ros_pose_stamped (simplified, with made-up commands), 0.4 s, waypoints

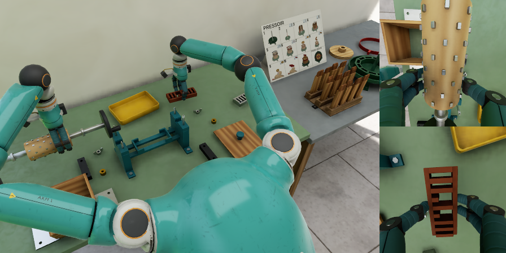R 665 -207 91, -1 0 -100, 99 -13 -1, 44, tips 0 -31 145, 12 30 147, -12 31 146. L 468 311 240, 0 0 -100, 100 -2 0, 46, tips 0 32 145, 12 -31 146, -12 -31 146. Base. Camera -280 277 921, 62 -35 -70, -49 -87 -1
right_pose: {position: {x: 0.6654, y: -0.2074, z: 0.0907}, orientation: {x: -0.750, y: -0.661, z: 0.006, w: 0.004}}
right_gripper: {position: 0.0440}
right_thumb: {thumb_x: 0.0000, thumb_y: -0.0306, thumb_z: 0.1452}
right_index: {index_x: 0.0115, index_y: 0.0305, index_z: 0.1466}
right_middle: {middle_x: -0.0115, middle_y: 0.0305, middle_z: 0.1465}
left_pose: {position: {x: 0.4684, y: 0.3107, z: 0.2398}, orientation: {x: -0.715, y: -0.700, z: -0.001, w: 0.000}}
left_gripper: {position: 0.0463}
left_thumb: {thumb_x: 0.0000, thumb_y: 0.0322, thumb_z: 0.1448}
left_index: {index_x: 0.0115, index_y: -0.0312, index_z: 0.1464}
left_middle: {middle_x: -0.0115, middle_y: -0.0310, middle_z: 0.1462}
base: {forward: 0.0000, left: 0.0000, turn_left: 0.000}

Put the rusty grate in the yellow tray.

right_pose: {position: {x: 0.6790, y: -0.2250, z: 0.0734}, orientation: {x: -0.753, y: -0.658, z: 0.005, w: 0.000}}
right_gripper: {position: 0.0295}
right_thumb: {thumb_x: 0.0000, thumb_y: -0.0062, thumb_z: 0.1375}
right_index: {index_x: 0.0115, index_y: 0.0105, index_z: 0.1416}
right_middle: {middle_x: -0.0115, middle_y: 0.0108, middle_z: 0.1416}
left_pose: {position: {x: 0.4678, y: 0.3106, z: 0.2429}, orientation: {x: -0.715, y: -0.699, z: -0.001, w: 0.000}}
left_gripper: {position: 0.0315}
left_thumb: {thumb_x: 0.0000, thumb_y: 0.0090, thumb_z: 0.1375}
left_index: {index_x: 0.0115, index_y: -0.0123, index_z: 0.1414}
left_middle: {middle_x: -0.0115, middle_y: -0.0122, middle_z: 0.1413}
base: {forward: 0.0000, left: 0.0001, turn_left: 0.000}
